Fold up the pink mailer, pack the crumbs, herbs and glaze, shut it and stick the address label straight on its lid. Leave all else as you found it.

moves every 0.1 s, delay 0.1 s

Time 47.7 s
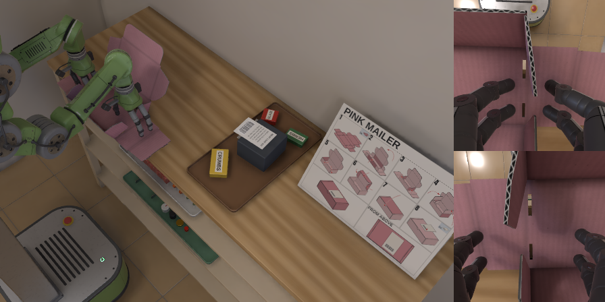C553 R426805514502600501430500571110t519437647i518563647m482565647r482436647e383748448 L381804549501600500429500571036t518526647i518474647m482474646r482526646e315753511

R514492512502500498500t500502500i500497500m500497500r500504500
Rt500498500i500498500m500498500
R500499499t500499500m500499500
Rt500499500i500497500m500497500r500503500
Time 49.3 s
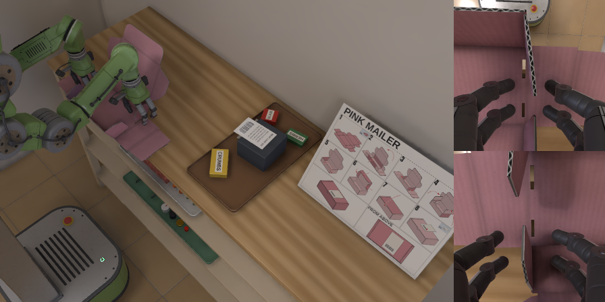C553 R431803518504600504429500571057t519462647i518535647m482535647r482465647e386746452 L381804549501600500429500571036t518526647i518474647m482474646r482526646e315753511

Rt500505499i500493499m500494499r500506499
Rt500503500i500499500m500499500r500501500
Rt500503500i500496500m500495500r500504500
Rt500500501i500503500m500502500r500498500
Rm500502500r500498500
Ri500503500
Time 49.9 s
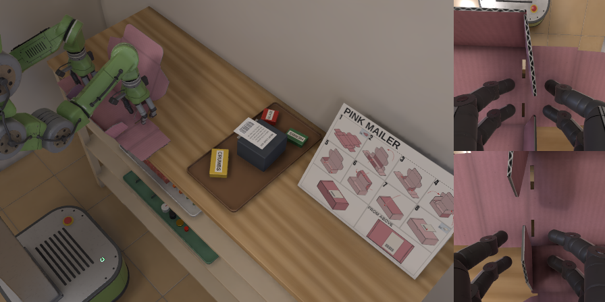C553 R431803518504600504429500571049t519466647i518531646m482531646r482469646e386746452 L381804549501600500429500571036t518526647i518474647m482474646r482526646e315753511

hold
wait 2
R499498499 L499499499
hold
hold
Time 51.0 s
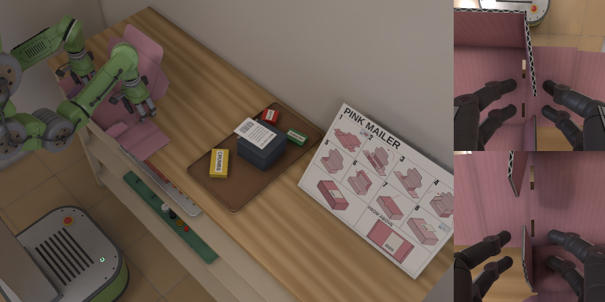C553 R431802518504600504429500571043t519471646i518530646m482530646r482470646e386746452 L381804549501600500429500571028t518522646i518478646m482477646r482523646e315753511

Rt500504500i500496500m500495500r500504500 Lt500501501i500499501m500500501r500500501
Rt500504500i500496500m500495500r500504500 Li500499500
Rt500504500i500496500m500496500r500504500
Rt500504500i500496500m500496500r500504500
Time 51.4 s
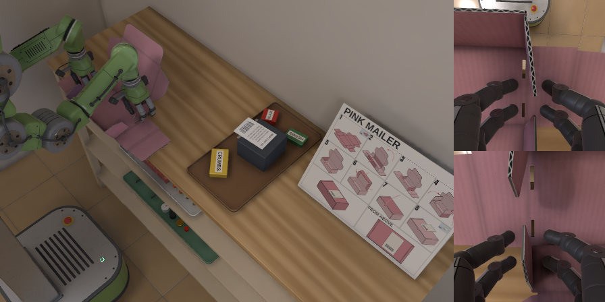C553 R431802518504600504429500571033t519476646i518525646m482524646r482475646e386746452 L381804549501600500429500571028t518522647i518478646m482478647r482522647e315753511

Rt500504500i500496500m500496500r500504500
Rt500504500i500496500m500496500r500504500
Rt500504500i500496500m500496500r500504500
Rt500504500i500496500m500496500r500504500
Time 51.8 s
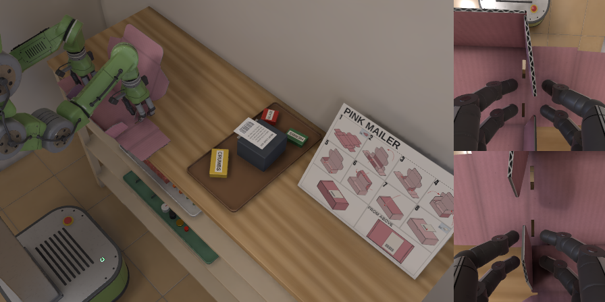C553 R431802518504600504429500571023t519481646i518520646m482519646r482480646e386746452 L381804549501600500429500571029t518522647i518478646m482478647r482522647e315753511

Rt500504500i500496500m500496500r500504500
Rt500504500i500496500m500496500r500504500
Rt500504500i500496500m500496500r500504500
Rt500504500i500496500m500496500r500504500
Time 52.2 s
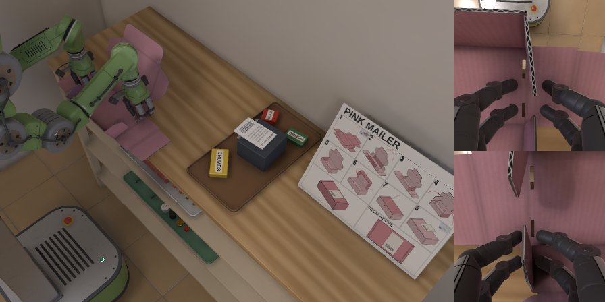C553 R431802518504600504429500571014t519486646i518516646m482515646r482485646e386746452 L381804549501600500429500571029t518522647i518478646m482478647r482522647e315753511

Rt500504500i500496500m500496500r500504500
Rt500504500i500496500m500496500r500504500
Rt500504500i500496500m500495500r500504500
Rt500504500i500496500m500495500r500504500
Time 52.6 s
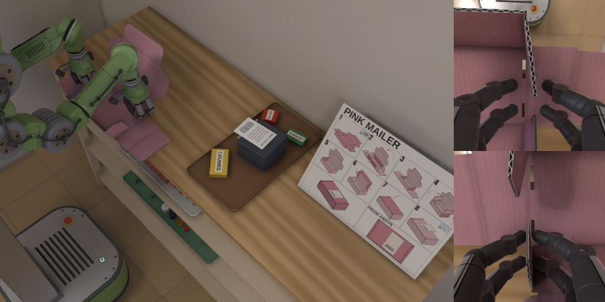C553 R431802518504600504429500571004t519491646i518511646m482511647r482489646e386746452 L381804549501600500429500571029t518522647i518478646m482478647r482522647e315753511

Rt500499500i500496500m500501500r500504500
Ri500495500m500501499r500505500
Rt500502499i500498499m500497499r500501499
Rt500507498i500495497m500491497r500505497
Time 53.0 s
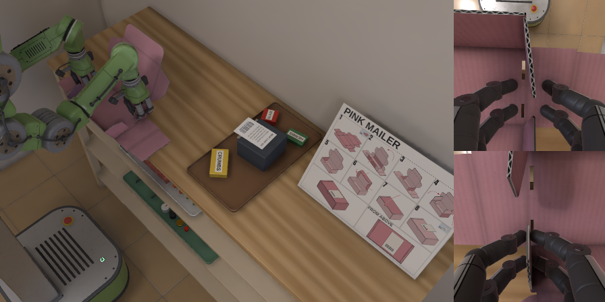C553 R431802518504600504429500571001t519490647i518508647m482510646r482493647e386746452 L381804549501600500429500571029t518522647i518478646m482478647r482522647e315753511

R499500499t500511496i500491495m500486495r500509495
Rt500510496i500488495m500486494r500512495
R497501497502500498500i500488494
R493503495506500494500
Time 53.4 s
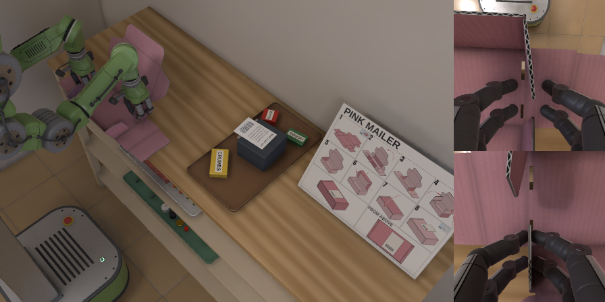C553 R431803518504600504429500571000t519494646i518508646m482507646r482493646e386746452 L381804549501600500429500571029t518522647i518478646m482478647r482522647e315753511

R491506494507500493500
R491508493506500494500r500512494
R492511493e490502486
R492516494499500501500
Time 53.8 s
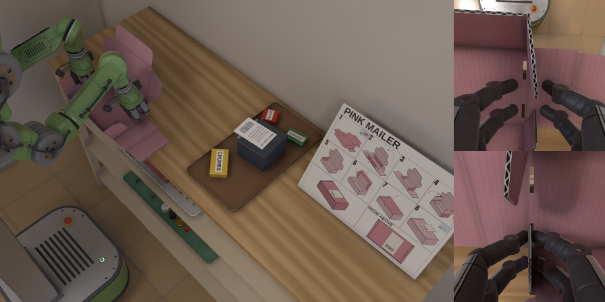C553 R429804516514598514430500571000t519494646i518508646m482507646r482493645e380749443 L381804549501600500429500571029t518522647i518478646m482478647r482522647e315753511

R494519495497500503500
R496518497496500504500
R498513498 Lt500495500i500503501m500505500r500495500
Lt500494500i500504501m500506500r500494500
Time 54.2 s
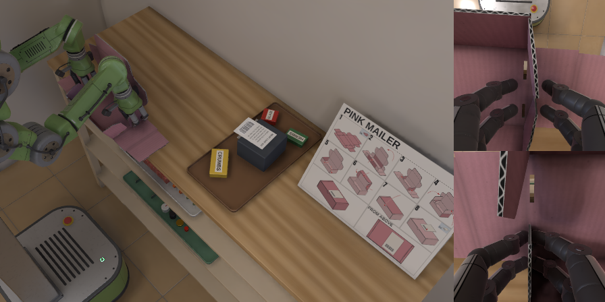C553 R427808515512599511430500571000t518494646i518508646m482506645r482493645e380749443 L381804549501600500429500571028t518522647i518478646m482478647r482522647e315753511

Lt500494499i500505500r500494499
Lt500494500i500506500m500506500r500494500
Lt500494500i500506500m500506500r500494500
Lt500495500i500506500m500506500r500495500
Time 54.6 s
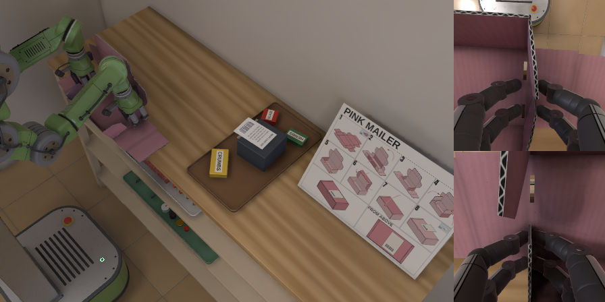C553 R427808515512599511430501571000t518494646i518508646m482506645r482493645e380749443 L381804549501600500429500571015t518514647i518484647m482485647r482515647e315753511

Lt500494500i500506500m500506500r500494500
Lt500494500i500506500m500506500r500494500
Lt500494500i500506500m500506500r500494500
Li500506499m500505499r500494499
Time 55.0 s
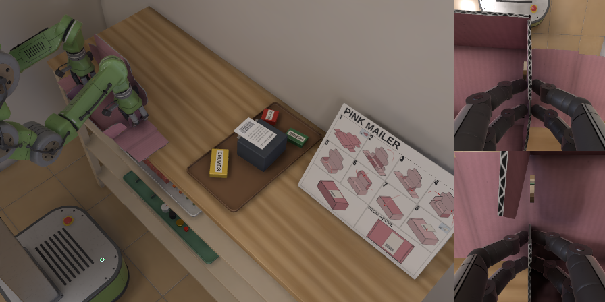C553 R427808515512599511430501571000t518494646i518508646m482506645r482493645e380749443 L381804549501600500429500571001t518507647i518490647m482492647r482509647e315753511

R498510498499500502500 Lt500497498i500506497m500506497r500494497
Lt500493496i500511495m500510495r500490495
Lt500490495i500514493m500514493r500486493
hold
L500501500
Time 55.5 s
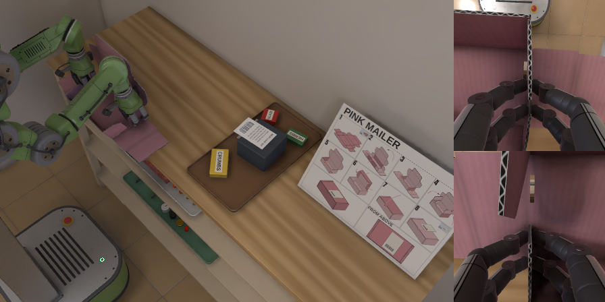C553 R427808515511599511430500571000t518494646i518508646m482506645r482493645e380749443 L381804549501600500429500571000t518506647i518492647m482493647r482508647e315753511

L501503500
L502506501
L502509501
L502511501
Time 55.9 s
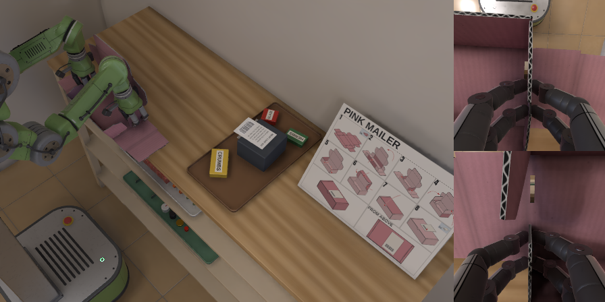C553 R427808515511599511429500571000t518494646i518508646m482506645r482493645e380749443 L381805549501600500429500571000t518506647i518492647m482494646r482507646e315753511

L502514501499501501500
L501515500
L501515500
Rt500505498i500492497m500492497r500508497 L500514499m500511495
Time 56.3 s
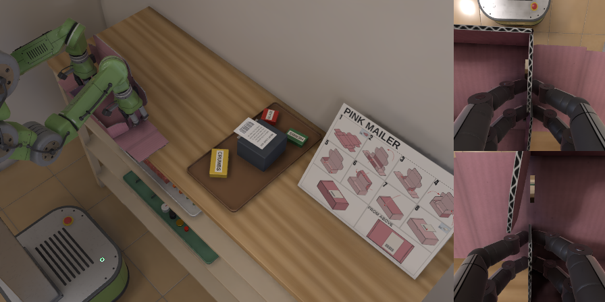C553 R427808515511599511430500571000t518494646i518508646m482506645r482493645e380749443 L383808549501600500430500571000t518506647i518492647m482494646r482508646e316753512

Rt500501499i500498499m500498499r500502499
Rt500499500i500501500m500501500r500499500 L499509499
Rt500498500i500502500m500501500r500499500
Rt500498501i500503501m500502500r500499500
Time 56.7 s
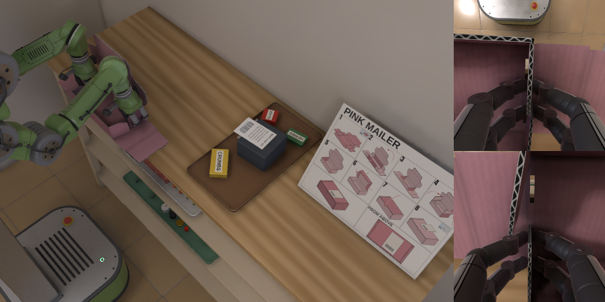C553 R427808515511599511429500571000t518493645i518508645m482508645r482491645e380749444 L383809550501600500430500571000t518506646i518492646m482494645r482508646e316754512

Rt500497501i500504501m500502500r500498500
R498509498t500490501i500509501m500507500r500493500
Rt501481502i500518502m500513501r500486501
Rt501473502i500526502m500517501r500483501
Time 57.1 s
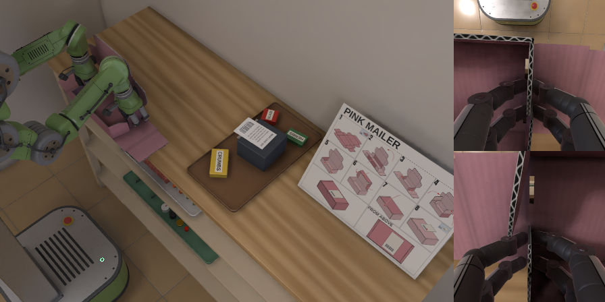C553 R427809515510599510430500571002t518492643i518509644m482512646r482487645e380749444 L383809550501600500430500571000t518506646i518492646m482494645r482508646e316754512

Rt501471503i500529503r500488501
Rt501474502i500527502m500508500
Rt501481502i500522502
R500503498t500494503i500508503
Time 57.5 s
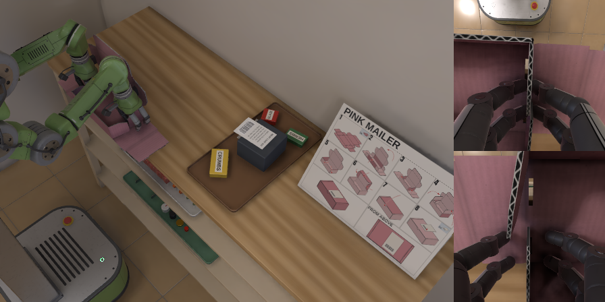C553 R426809515510599510430500571046t519467644i518529644m482527646r482473647e380749444 L383809550501600500430500571000t518506646i518492646m482494645r482508646e316754512

R499487497t499500502i500500503
R500468495t499506501
R501454493t500505500i500495500
R504455487500501501500t500498500i500504500m500509500r500491500
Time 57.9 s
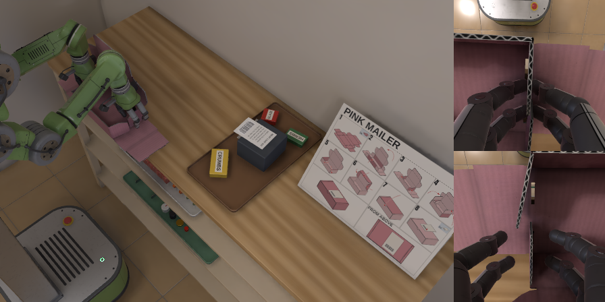C553 R426799513510599510430500571049t518467647i518532647m482528646r482473647e380748443 L383809550501600500430500571000t518506646i518492646m482494645r482508646e316754512

R514470475501502506500t500490500i500511500m500515500r500485500
R524486463502504510500t500485500i500516500m500518500r500481500
R529498457502504511500t500483500i500518500m500519500r500481500 L499509498
R529504456502504511500t500483500i500518500m500518500r500481500
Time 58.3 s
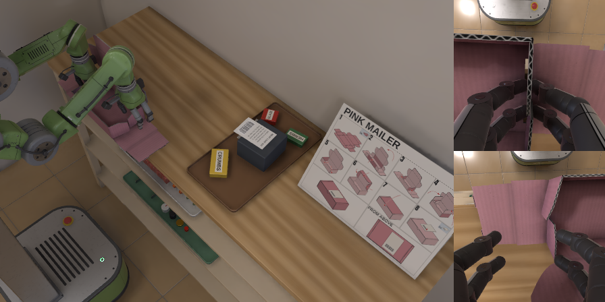C553 R433788501501599513433491574072t518456647i518543647m482543647r482457647e380744440 L383809550501600500430500571000t518506646i518492646m482494645r482508646e316754512

R525509455502505510500t500482500i500519500m500519500r500482500
R520514454502506509500t500483500i500518500m500518500r500482500
R513520453503506507500t500483499i500516499m500516499r500484499
R507524454504506504500t500491499e490503492
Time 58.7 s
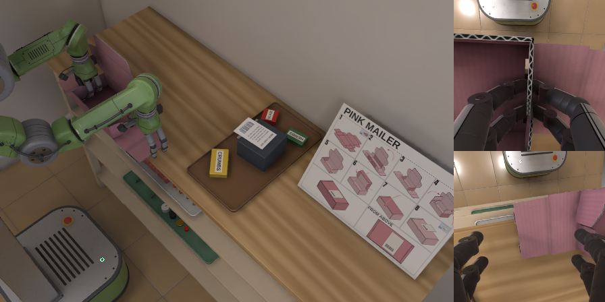C553 R442793481487598518441478578119t518433647i518567647m482567647r482433647e382743439 L383809550501600500430500571000t518506646i518492646m482494645r482508646e316754512

R503527454505506503500t500496500m500504500e488503493
R502527456505506503500r500499500
R502525458504506503500
R502521465503505502500
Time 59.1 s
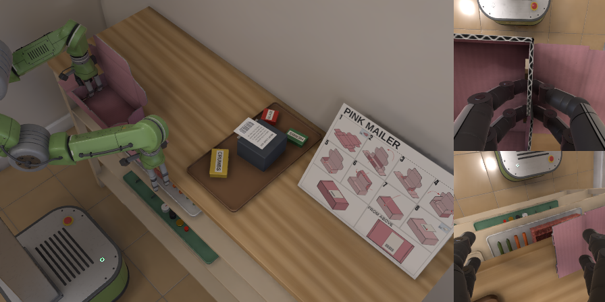C553 R444804461484595527450468580126t518426647i518574646m482574646r482426646e378744436 L383809550501600500430500571000t518506646i518492646m482494645r482508646e316753512

R501512482501503501500
hold
hold
hold
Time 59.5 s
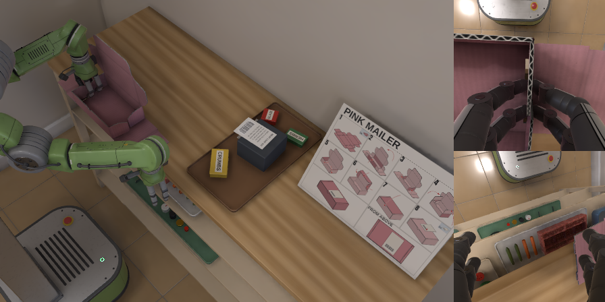C553 R444808454483594530453465581126t518426647i518574646m482574647r482426646e378745436 L383809550501600500430500571000t518506646i518492646m482494645r482508646e316753512

R501500500
R499505499
R495520498500502500500
R492533498500503500500
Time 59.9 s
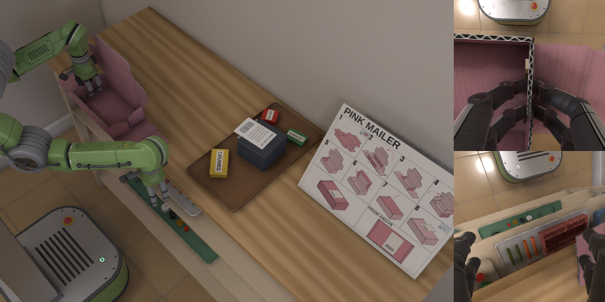C553 R444810454484594530453466582126t518426647i518574646m482574647r482426646e378746436 L383809550501600500430500571000t518506646i518492646m482494645r482508646e316753512

R494536499
R495533504500501500500
R493526513
R490515517
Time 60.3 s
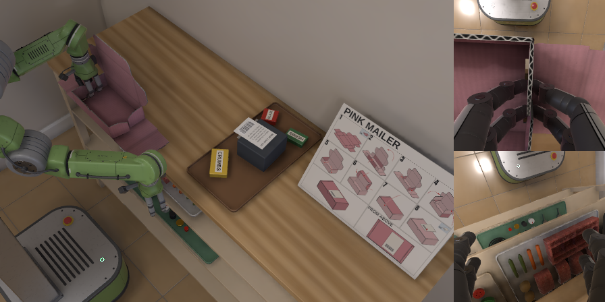C553 R441825455484594531456465583126t518426647i518574646m482574647r482426646e376749436 L383809549501600500430500571000t518506646i518492646m482494645r482508646e316753512

R493497511
R498483504
R499477502
R496474504
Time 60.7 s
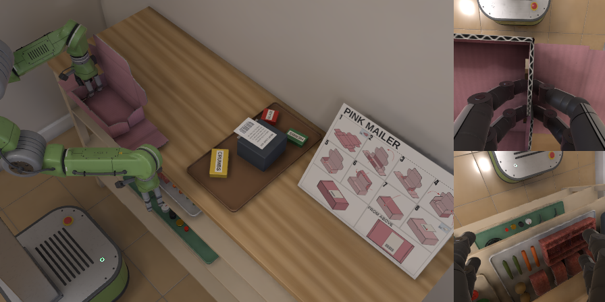C553 R438822459484594530456466583126t518426647i518574646m482573647r482426646e373750435 L383809550501600500430500571000t518506646i518492646m482494645r482508646e316753512

R494471508m500501500
R493469512500499501500t500501500i500498501m500499500r500502501
R494469520500496501500t500506502i500491503m500493502r500509503
R498469528500493500500t500511503i500484505m500485504r500517505
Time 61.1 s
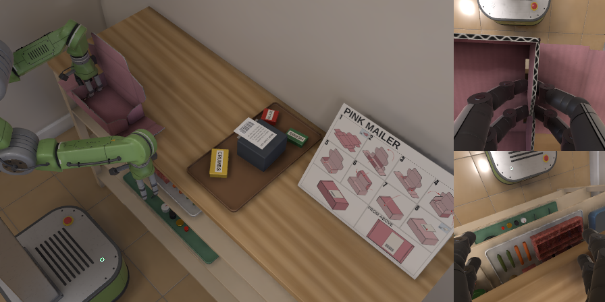C553 R435809462484594530455466582126t518427647i518573647m482571648r482427647e370747435 L383809549501600500430500571000t518506647i518492646m482495645r482508646e316753512

R503470538500491500500t500516504i500476505m500478505r500524505
R506473546500489501500t500511502i500483503m500485503r500517503
R506477549500488501500t500510501i500484501m500485501r500516501
R502481547500490500500t500504499i500495499m500495499r500505499
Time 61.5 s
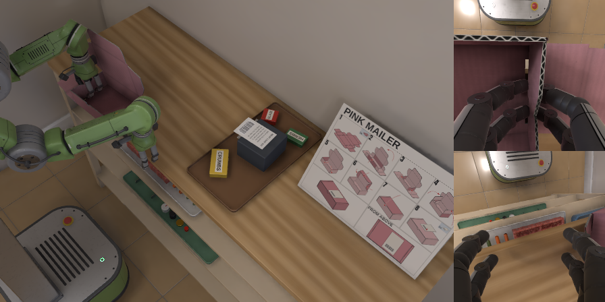C553 R436796480480594527443466575091t518442651i518549652m482551652r482450652e376744436 L383809549501600500430500571000t518506647i518493646m482495645r482509646e316753512

R495486542501493500500t500507499i500492498m500491498r500509498
R489489535501495500500t500504498i500500497m500498497r500502497e508496508
R486493525t500489496i500524494m500519495r500481495e501496504 Le499504499
R486496518t500489497i500530494m500520496r500480497
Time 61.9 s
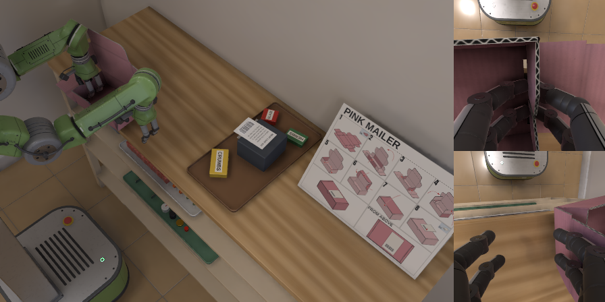C553 R433790496477594525435466569074t518449649i518539650m482543650r482458650e383743440 L383809549501600500430500571000t518506647i518493646m482495645r482509647e316753512

R486501514i500529493m500515497
R488504513t500501500m500503499r500497499
R488507513t500502500i500518495m500501499
R487510513t500504500i500517496m500501499r500503500
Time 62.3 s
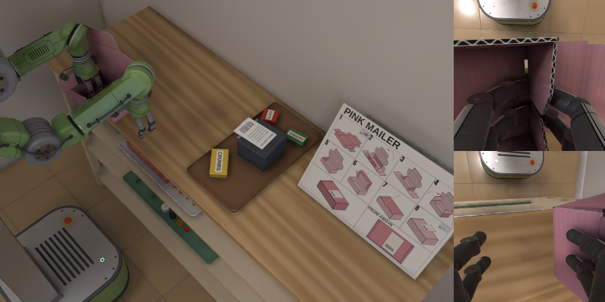C553 R429790501477594526435465568097t518440647i518553646m482555647r482440647e382743441 L383809549501600501430500571000t518507647i518494645m482496644r482510647e316754512

R486512513i500520496
R485512513t500504499i500511499m500502499
R487512512t500503500i500508501r500503500
R488513511t500503500i500505501m500502500
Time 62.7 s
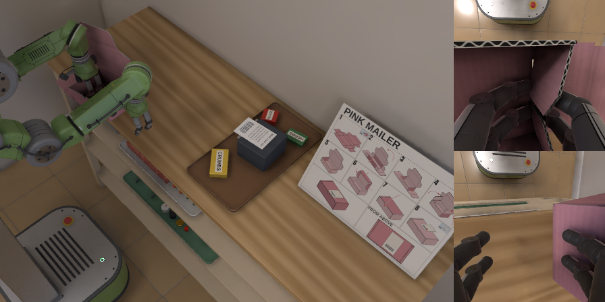C553 R426792504475593527436464567089t518444647i518548646m482550647r482442647e382744441 L383808550500600502430499571000t518510648i518497644m482498644r482512648e316754512

R490512510t500503500i500508500r500503499
R491513509t500505500i500509500m500506500r500504499
R490512508i500511500r500504500
R489512509t500506500i500510500m500507500r500505500
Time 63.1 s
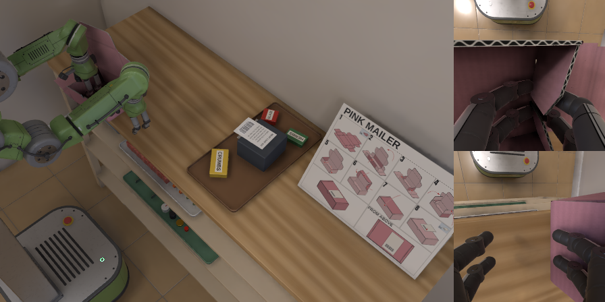C553 R424794507476593528436463567071t518449647i518536646m482538646r482447646e381745441 L382808550500600502430498571000t518512648i518498644m482499644r482513648e316754512

R489513509t500504500r500506500
R488514510t500506500i500508500m500506500r500505500
R488511510494500496500r500505500
R487512510492500494500t500505500i500508501m500504501r500505500
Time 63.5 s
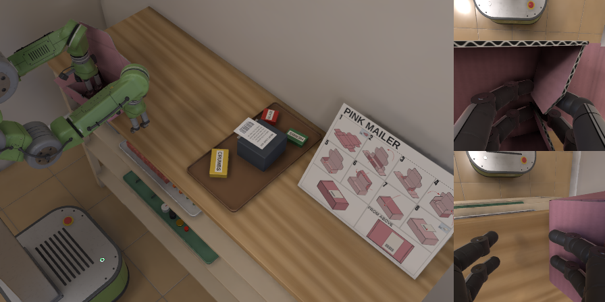C553 R423796508475592529437462567059t518455647i518531646m482534646r482453646e381746441 L383808550499600503430498571000t518513648i518498644m482499644r482514648e316754512

R487509511490500493500t500504500r500505500
R486507512489500492500t500505500i500508501m500505501r500505500
R487505511490500492500t500505500m500509501r500505500 Lt500485494i500503499m500503499r500482493
R488505510489500492500t500505500i500510502m500508501r500508500 Lt500486495i500500499m500501500r500483495
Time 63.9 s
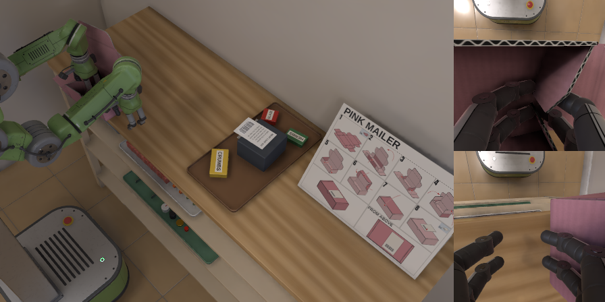C553 R422796510481596522434470569046t518460647i518522645m482524645r482458646e381746441 L382808551499600503430497571000t519515649i518500643m482500643r482516648e316754512

R489504510489500492500t500505500m500510502r500505500
R489506510488500492500t500505500i500509503m500507502r500507500
R491514508487500490500t500505500
R492522507486500489500t500505500i500508503m500506503r500508500 Lt500482494i500502500m500503499r500479493
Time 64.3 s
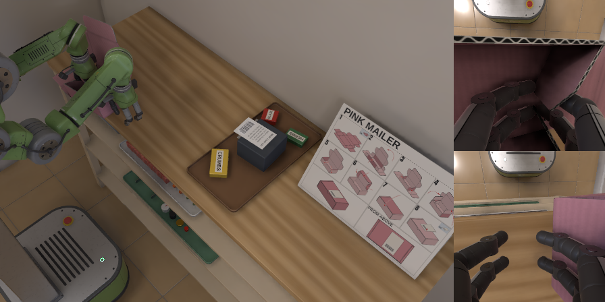C553 R420795511490599514432483572032t518467647i518515644m482517644r482466647e381745443 L382807551499600504430496571002t519517650i518499643m482500643r482518649e316754512

R493525506487500491500t500505500r500505500 Lt500481493i500503499m500504498r500477491
R496518504491500493500t500505500r500505500 Li500504499m500504498r500477491
R498510503t500505500r500505500
Rt500501500i500506501m500505501r500502500 Lt500487495i500505498m500506497
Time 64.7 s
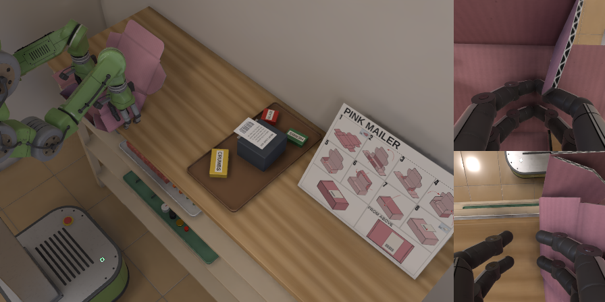C553 R419803512499600502431498573027t518473647i518517645m482518646r482472647e381746445 L383809550499600501430498571000t519510647i518499643m482499644r482510647e317754512

Rt500502500i500507501m500506501r500503500
Ri500508502m500507501
R500502499i500509502m500507501 Lm500507497
Ri500509502m500507501
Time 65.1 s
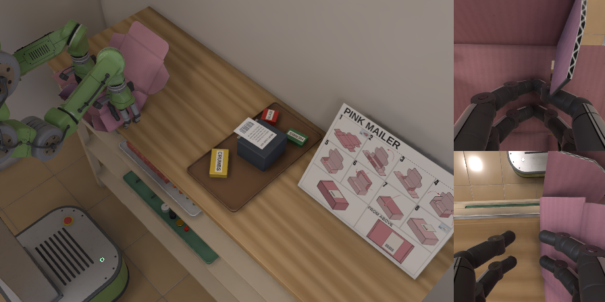C553 R419803512500600501431499573028t518476647i518520646m482521646r482475646e381746445 L383809550500600501430499571000t519509647i518498643m482499644r482510647e316754512

Ri500509501m500507501
hold
Ri500509501
R499502500m500506501
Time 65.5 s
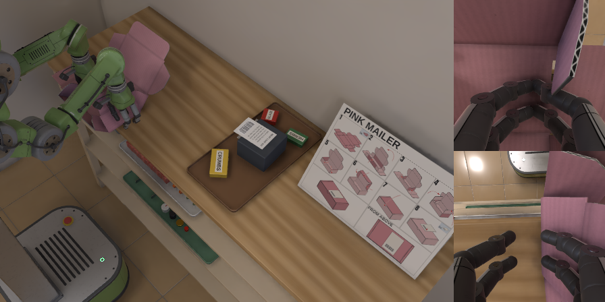C553 R419803512500600500432500573030t518476647i518522646m482523646r482476646e381746445 L383809550500600501430499571000t519508647i518498644m482499644r482510647e316754512

Ri500509501m500506501
Rm500506501
Ri500509501
R502499497
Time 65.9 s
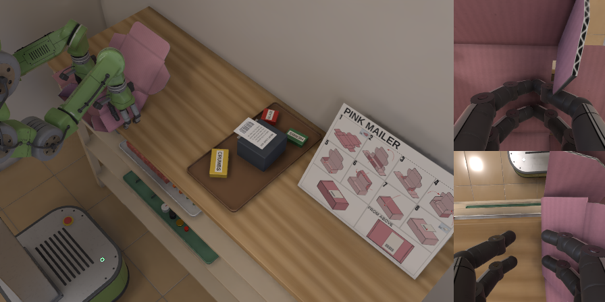C553 R419803512500600501432500573031t518476647i518523646m482524647r482476646e381746445 L383809550500600501430499571000t519508647i518498644m482499644r482510647e316754512

R510493489i500509502
R517487483
R520482481m500498500
R520477481i500501500m500496499
